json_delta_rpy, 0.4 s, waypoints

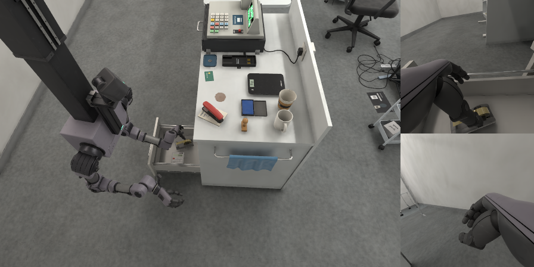R 470 -182 474, 79 32 -52, 49 -85 21, 20, tips 15 29 124, 22 64 125, 5 64 126, -12 65 122, -32 66 110. L 302 368 258, 39 21 -90, 48 -87 0, 84, tips 15 3 125, 25 -96 126, 5 -96 125, -15 -97 122, -38 -92 108. Base. Camera 733 -558 1888, -15 50 -85, 97 23 -4

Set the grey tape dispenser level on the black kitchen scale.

{"right": {"position": {"x": 0.4, "y": 0.1, "z": -0.1}, "thumb": {"thumb_x": -0.2, "thumb_y": -0.5, "thumb_z": -0.4}, "index": {"index_x": -0.1, "index_y": 0.2, "index_z": 0.0}, "middle": {"middle_x": 0.0, "middle_y": -0.4, "middle_z": -0.3}, "ring": {"ring_x": 0.4, "ring_y": 0.2, "ring_z": 0.0}, "little": {"little_x": -0.2, "little_y": 0.5, "little_z": 0.0}}, "left": {"position": {"x": 0.1, "y": 0.1, "z": -70.6}, "rotation": {"roll": 0.1, "pitch": 0.0, "yaw": -0.1}, "thumb": {"thumb_x": 0.1, "thumb_y": 0.0, "thumb_z": 0.0}, "index": {"index_x": -0.3, "index_y": 0.0, "index_z": 0.0}, "middle": {"middle_x": 0.0, "middle_y": -0.3, "middle_z": 0.0}, "ring": {"ring_x": 0.2, "ring_y": -0.3, "ring_z": 0.0}, "little": {"little_x": -0.2, "little_y": -2.8, "little_z": -1.3}}, "base": {"forward": 0.1, "left": 0.2, "turn_left": 0.0}}
